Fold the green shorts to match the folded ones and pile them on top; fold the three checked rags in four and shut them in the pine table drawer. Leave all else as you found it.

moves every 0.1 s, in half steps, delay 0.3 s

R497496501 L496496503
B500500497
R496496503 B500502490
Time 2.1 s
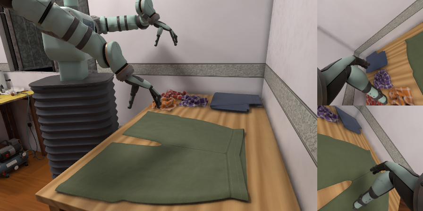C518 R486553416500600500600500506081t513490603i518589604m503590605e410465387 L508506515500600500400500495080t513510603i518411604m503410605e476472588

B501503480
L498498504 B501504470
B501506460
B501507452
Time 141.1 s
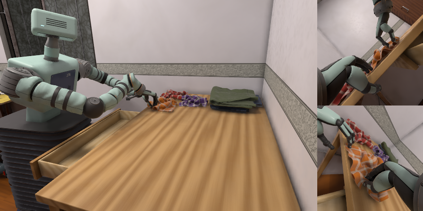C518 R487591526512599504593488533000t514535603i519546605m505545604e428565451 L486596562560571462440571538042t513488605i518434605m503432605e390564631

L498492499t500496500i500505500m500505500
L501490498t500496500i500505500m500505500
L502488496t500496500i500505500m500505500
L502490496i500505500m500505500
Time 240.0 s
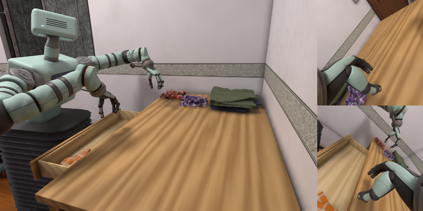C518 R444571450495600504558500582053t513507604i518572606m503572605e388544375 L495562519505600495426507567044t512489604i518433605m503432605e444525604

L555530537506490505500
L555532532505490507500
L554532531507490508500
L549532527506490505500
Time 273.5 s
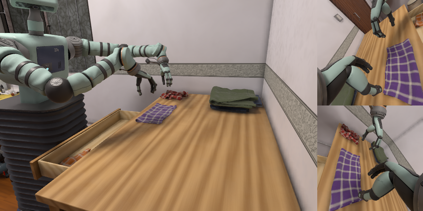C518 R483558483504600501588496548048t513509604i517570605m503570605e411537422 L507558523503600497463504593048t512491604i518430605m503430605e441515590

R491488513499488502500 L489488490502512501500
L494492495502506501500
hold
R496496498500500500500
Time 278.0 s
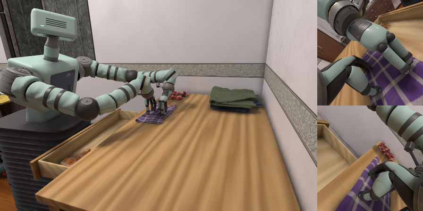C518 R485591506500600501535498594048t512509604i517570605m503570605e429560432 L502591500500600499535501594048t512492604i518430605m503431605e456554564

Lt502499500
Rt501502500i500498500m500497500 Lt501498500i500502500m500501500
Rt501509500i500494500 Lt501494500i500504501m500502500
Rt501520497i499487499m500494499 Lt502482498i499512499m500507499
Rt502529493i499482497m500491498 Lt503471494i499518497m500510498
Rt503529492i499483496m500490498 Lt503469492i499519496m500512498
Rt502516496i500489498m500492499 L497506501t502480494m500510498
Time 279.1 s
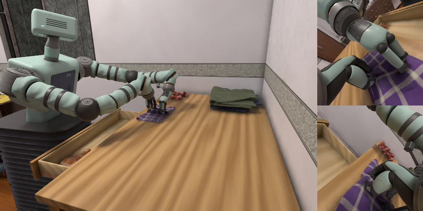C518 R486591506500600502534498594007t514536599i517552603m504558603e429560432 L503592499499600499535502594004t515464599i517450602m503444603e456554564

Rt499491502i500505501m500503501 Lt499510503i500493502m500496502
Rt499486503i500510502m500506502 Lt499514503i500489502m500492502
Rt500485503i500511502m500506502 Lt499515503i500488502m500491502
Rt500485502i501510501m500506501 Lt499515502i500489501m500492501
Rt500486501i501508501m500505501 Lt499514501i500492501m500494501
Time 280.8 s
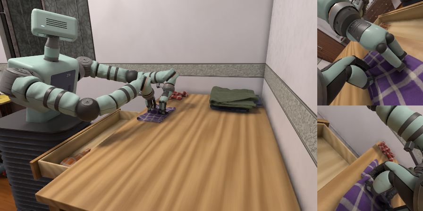C518 R486591506500600502535498594003t514537599i517551603m504554603e429560432 L503592499499600498535502594002t514462599i517449603m504445603e456554565

Rt500492504i500506502m500503502 Lt499510503i501497501m500500501
Rt500497502i500503501m500502501 Lt499511503i501496502m500500502
Rt501507498i500498499m500499500 Lt499507502i501499501m500502501
R498506499t502518492i500489496m500494498 Lt500496499i500502499m500499500
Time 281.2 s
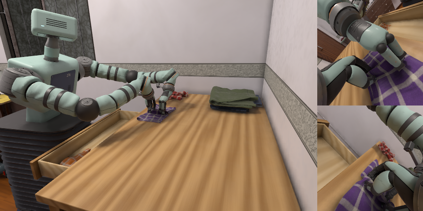C518 R486591506500600502534498594006t513534601i517550603m504553603e429560432 L502592499499600498535502594006t514466602i517449604m503446604e456554565

Rt503520491i500487496m500493498 Lt501485495i499508497m500503499
Rt502517492i500489496 Lt502480492i499511496m500505498
Rt503520490i499487495m500494498 Lt503478490i499513495m500507498
Rt503522488i499486494m500493497 Lt503479489i500514494m500507498
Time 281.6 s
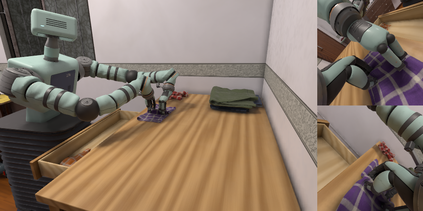C518 R485591506500600502534498594003t513536602i517550603m504552603e429560432 L502591499500600498535502594008t513469603i518449604m503446604e456554565

Ri499485494 Lt503478488
Lt503477488i500515494m501507498
Rt504522488m500493498
Ri501485494 Li497516493m500508497
Lt503477487
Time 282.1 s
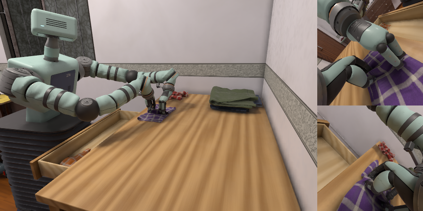C518 R485591506500600502534498594000t512537602i516550603m504550603e429560432 L502592499499600498535502594001t513464602i519451604m503448603e456554565

hold
Rt504523488i501484494 Li502517493m501508497
Rm501493497
hold
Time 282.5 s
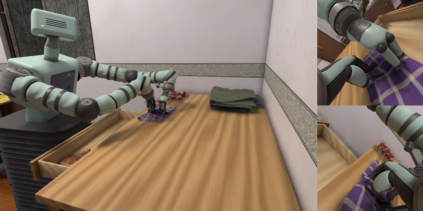C518 R485591506500600502534498594000t512537602i515549603m503549603e429560432 L502592499499600498535502594000t511463602i515451604m503449604e456554565

Rt505524487
Ri503483493m500493497
R499504497 L500500500
R498498499 L499496502
R496488500m500492497 L498486504
R493478501t503525486 L496476503t506476487
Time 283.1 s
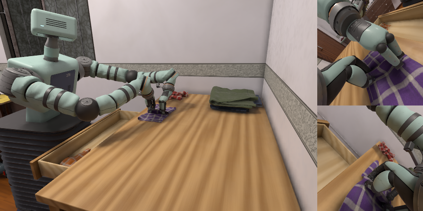C518 R485591506500600502535498594000t513537602i518549604m504549604e429560432 L502591499499600498535502594000t510463602i514452604m503449604e456554564

R490472502i494486493m500491496 L492470503m500508497
R490472502 L488472501
R489474504 L488474501
R487476503i496485493 L489476504i502518492m501508497
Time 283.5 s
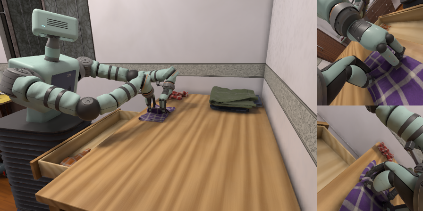C518 R485589506500600502535499594000t513536602i523547604m503550604e429559431 L503589500499600499535501594000t510463602i514452604m504449604e456553566

R486478502 L487478504
R485480504i499484492 L485480504m501509496
R487482503i503484493 L487484504t505476487
R490486502 L490486502
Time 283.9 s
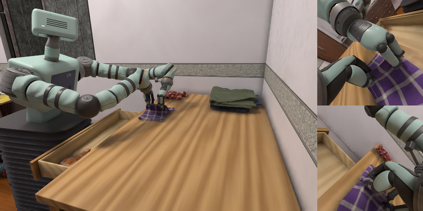C518 R483583507500600501535499594000t510537602i515548604m503550604e430556431 L501583501500600499535501594000t511463602i517452604m503449605e456551568

R493492501 L493492501t505477487m500510495
hold
hold
hold
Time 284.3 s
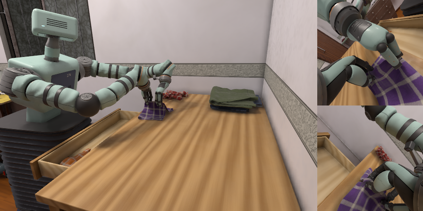C518 R481580508500600501535499594000t509537602i514548604m502550604e430555430 L498580501500600499535501594000t511461602i521454604m504449605e456550571

hold
hold
L496498498
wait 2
R497496501 L497496501
R496484500e496486504 L496484500e497488492
R496466500499500497500e490464506 L496466500499500497500e491470487
R494450499e484448510 L494450499e486454479
R494444499e483442512 L493442501e484448474
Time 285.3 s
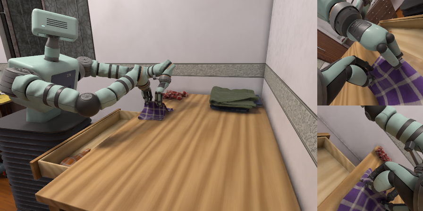C518 R481580508500600501535499594000t509537602i514548604m503550604e430554430 L498580501499600499535501594000t511461602i521454604m503449605e456550571

R496446498e484444514 L496444500e485448472
R498456499e483452516 L499458497e486452470
R501464498e483458516 L501464498e485454472
R498464499e483458516 L498462499e485456472
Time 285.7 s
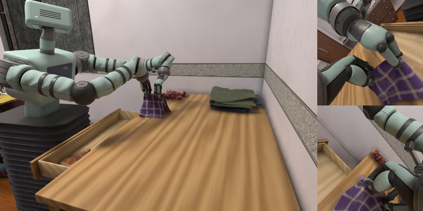C518 R480569508501600501535498594000t509537602i514548604m503550604e428543431 L498568502501600498535502594000t511461602i521454604m503449605e453541569

R498462499e483458516 L496462500e483456471
R498462499e484458519 L496464500e485452468
R498468499e483462521 L498468499e484452465
R498478499e482470522 L498480499e482456460
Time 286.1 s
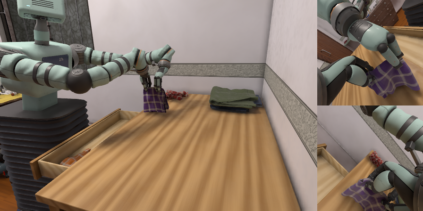C518 R481560508501600501535499594000t509537602i514548604m503550604e424533434 L498560501500600498535502594000t511461602i521454604m503449605e450530564

R498494499502500501500e489488517 L498494499502500501500e489478468
Re498502508
L498500499
hold
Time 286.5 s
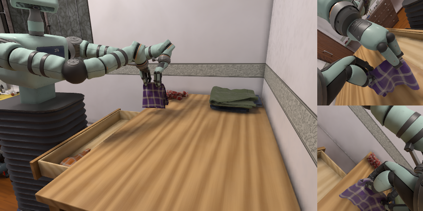C518 R481555508501600501535498594000t509537602i514548604m503550604e421524438 L498555501500600498535502594000t511461602i521454604m503449605e446521558

hold
hold
hold
L496496500
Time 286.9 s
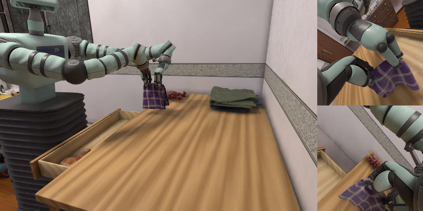C518 R481556508500600502535498594000t509537602i514548604m503550604e420525438 L499556501499600499535501594000t511461602i521454604m503449605e446521557

hold
hold
hold
hold
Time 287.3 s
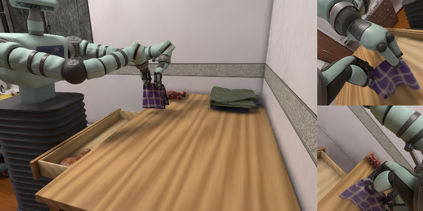C518 R481555508500600502535498594000t509537602i514548604m503550604e420525438 L498556501500600499535501594000t511461602i521454604m503449605e446521557

hold
hold
hold
R479496505 L479496505
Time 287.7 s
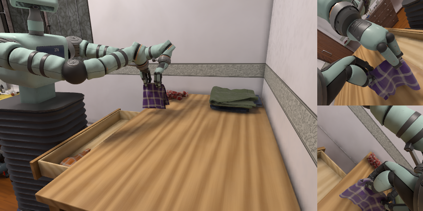C518 R481555508500600502535498594000t509537602i514548604m503550604e420525438 L498556501500600499535501594000t511461602i521454604m503449605e446521557

R458496512 L458496512
R441498520497500501500 L438496520
R427500524 L425498525
R425500525 L422502526
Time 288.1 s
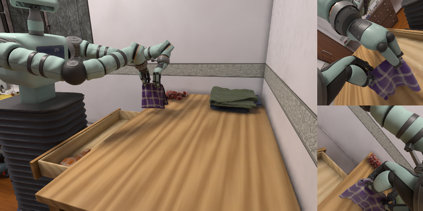C518 R478556509500600502535498594000t509537602i514548604m503550604e420525437 L496556502500600499535501594000t511461602i521454604m503449605e445522559

R429502520497500501500 L426504523502500501500t506477487
R433508518 L432508519
R435512514 L436512517
R437522513 L436520515
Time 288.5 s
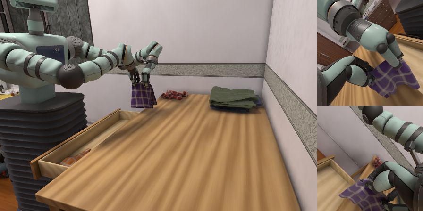C518 R463556514501600500535499594000t509537602i514548604m503550604e418528432 L480556508501600499535501594000t510461602i521454604m503449605e441532575

R437532513 L436532512
R441540511 L442542509m501511496
R451544504 L451544504e469544513
R462546499 L462546499
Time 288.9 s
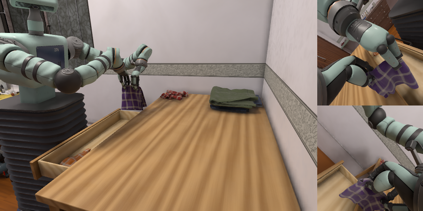C518 R449561518500600499535500594000t509537602i514548604m503550604e416532430 L466561511501600500534500594000t510461602i521454604m503449605e436537586

R472548493 L472548493m500511495
R481548488 L479550489t506476487
R482550487 L482552487
R484548483e471538487 L486548484i496516492
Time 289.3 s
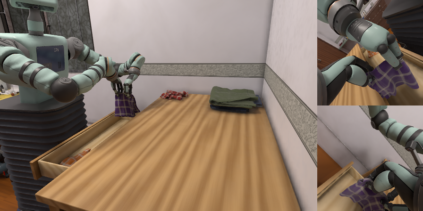C518 R440571519500600499535500594000t509537602i514548604m503550604e412539428 L457572512500600500534500594000t511461602i521454604m504449605e429546591

R487544478 L487542478t506476486
R487534473 L487532473503500499500
R485524468503500499500 L487524469i499518491
R485520463504500497500 L485518463504500497500
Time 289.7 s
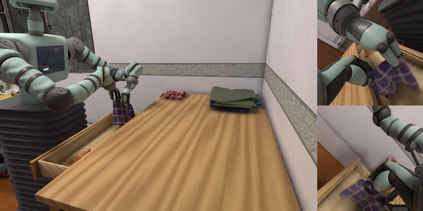C518 R436583515500600500535500594000t509537602i514548604m503550604e407547425 L454583509500600500535500594000t509460602i519453604m503448605e424553589

R483516462505500498500 L483516462
R484514461 L484514461504500497500e498514463
R484514461503500499500 L484514461e497514461
R483514462 L484512461503500499500e500510464
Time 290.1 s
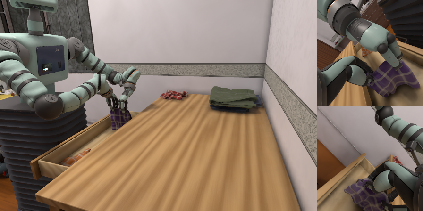C518 R434589508501600502535498594000t509537602i514548604m503550604e400552419 L451589502501600502535498594000t508460602i517453604m503448605e423557583

R483514462503500499500 L483512462503500499500
R486510466 L486510466503500499500
R488506471503500499500 L488506471
R491506478 L489502477501500498500
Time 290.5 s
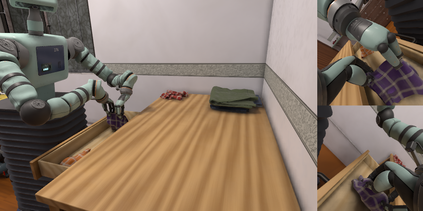C518 R430593500502600504535495594000t509537602i514548604m503550604e393554410 L447593493502600504535495594000t508460602i517453604m503448605e423560575

R492502485 L494502486
R495500493 L496500494501500498500
hold
hold
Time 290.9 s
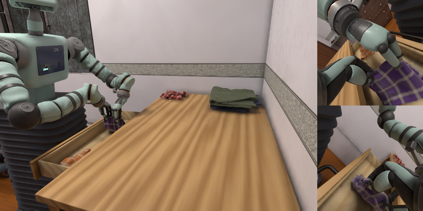C518 R428595494503600506535493594000t509537602i514548604m503550604e388554404 L445595487502600506535494594000t508460602i517453604m503448605e423561570

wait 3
R499498502
R498498504 L499496502
hold
hold
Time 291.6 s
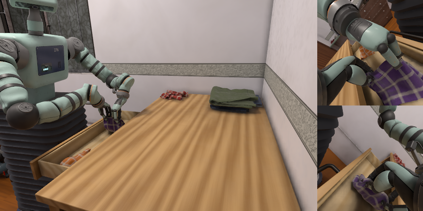C518 R428595493502600506535494594000t509537602i514548604m503550604e387554403 L445595487503600506535493593000t508460602i517453604m503448605e423561569

hold
R496500491501500498500 L496500494
R493502483503500499500 L492504485503500499500
R490506475503500499500 L488508474
R489512468503500499500 L488510467503500499500
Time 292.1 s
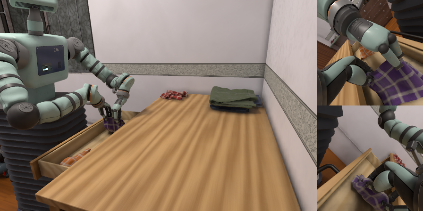C518 R428595493502600506535494594000t509537602i514548604m503550604e387554404 L445595487503600506535493593000t508460602i517453604m503448605e423561569

R488514467505500498500 L488512467504500497500
R486512466505500498500 L488512467504500497500
R485514468 L487512469504500497500
R487516469503500499500 L487514469504500497500
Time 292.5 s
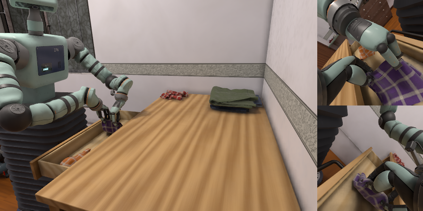C518 R426597488503600508535492593000t509537602i514548604m503550604e382554399 L443598482503600508535491593000t508460602i517453604m503448605e423561564

R488516470505500498500 L487516469504500497500
R487518469 L487516469504500497500
R486518470504500497500 L486518470504500497500
R488518471504500497500 L486518470504500500500
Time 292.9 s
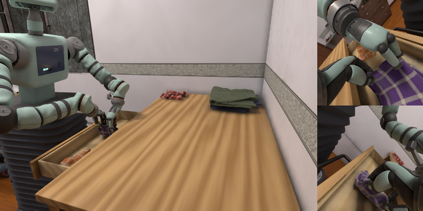C518 R424601481504599511535488593000t509537602i514548604m503550604e375553393 L441601474505599511535488593000t508460602i517453604m503448605e422561557

R488520471505500498500 L488518471504500500500e488502462
R488522471 L489520472504500497500
R489520477503500499500 L489518477504500497500
R491516482504500497500 L491516482504500497500
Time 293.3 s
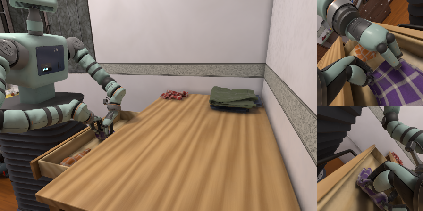C518 R421606474506599515535484593000t509537602i514548604m503550604e368551389 L438606467506599515535484592000t508460602i517453604m503448605e421561549

R493512487 L493512487
R494508490503500499500 L494506490501500498500
L497502496
hold
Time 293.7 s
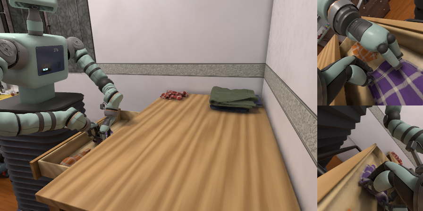C518 R419610468507598518534480592000t509537602i514548604m503550604e364550386 L436611461507598518534480592000t508460602i517453604m503448605e419561542

R499498502
hold
hold
Rt507523489i503486494 L497496501t508477487m501512495
R497496501t507520491i503487495m501492497 Lt507484492i499513494m501509496
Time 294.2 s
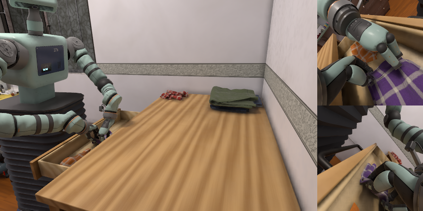C518 R418612466508598519534479592000t509537602i514548604m503550604e363550386 L436612460507598519534480592000t508460602i517453604m503448605e418561540

R497496501497500501500t505513494i502491496m501495498 L498496499t505501500i500502499m501503499
R496494498t503500499i499498499m501498499 L497494496497500501500t504510503i500497501m500502500
R496492498497500501500t502486502i499508501m500507501 L497492496t505518503i501490501m500496500
R496490498497500501500t502490502i500504501m500502500 L497490496497500501500t505513502i501494501m500500499
R497488496496500503500t501484502i500510502m500508501 L496486496496500500500t502513500i500492500m500494499
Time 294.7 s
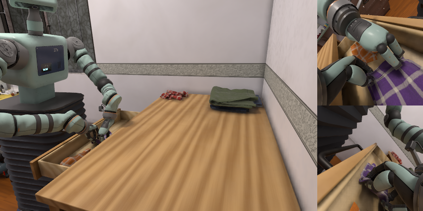C518 R418612466507598518534480592000t511537603i518548604m503550605e363549386 L435612460507598519534480592000t508462602i517453604m503448606e418561540

R496486496495500502500t500494501i500503501m500501500 L496484496495500502500t500502500i500499500m500499500
R496482496493500501500t500492500i500507500m500507500 L497482496494500504500t499505500i500495500m500494500
R496476496492500503500t500499500i500500499m500501500 L496476498492500503500t499501500i500498500m500497500
R497466496492500503500t500495500i500506500m500506500 L499466502492500503500t500507500i500492500m500492500
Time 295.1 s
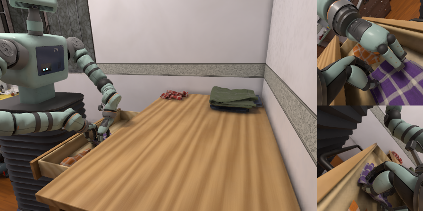C518 R418610465506599516535483592019t513524605i518555606m503555605e363548385 L435610458507599516534483592020t513478605i518445605m503446605e418561540

R498454499492500503500t500499500i500501500m500501500 L501456507492500503500t500501500i500498500m500498500
R500444500491500504500t500494500i500507500m500507500e515476492 L503446508491500504500t500506500i500494500m500494500e527482522
R500438500491500504500t500499500i500501500m500501500 L504440511491500504500t500502500i500499500m500499500e534476526
R500440500492500503500t500495500i500505500m500505500 L506438514492498503500t500505500i500496500m500495500e531476527
